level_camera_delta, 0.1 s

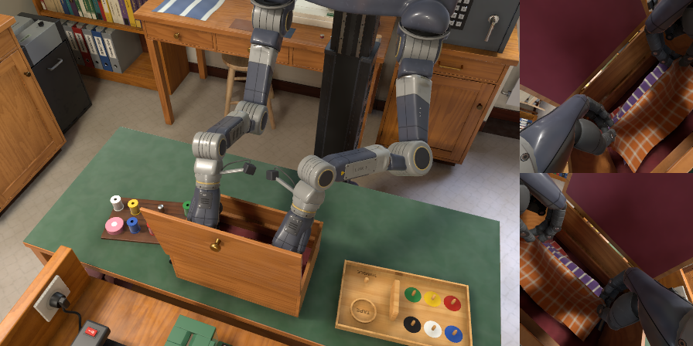R -134 942 631, 0 100 -1, -14 0 -99, 0, tips 17 33 123, 22 52 124, 7 45 124, -10 43 56, -22 42 51. L 47 943 568, 0 100 1, 52 -1 86, 0, tips 19 -37 122, 23 -55 124, 7 -44 124, -10 -43 56, -22 -42 51. Base. Camera 1040, -1 75 67, 100 2 0

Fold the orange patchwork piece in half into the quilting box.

R498504496500500500499t499510498i500498499m499495497r500500500l500500500 L498504496500500500500t497494498i500501499m499504498r500500500l500500500 B500500500
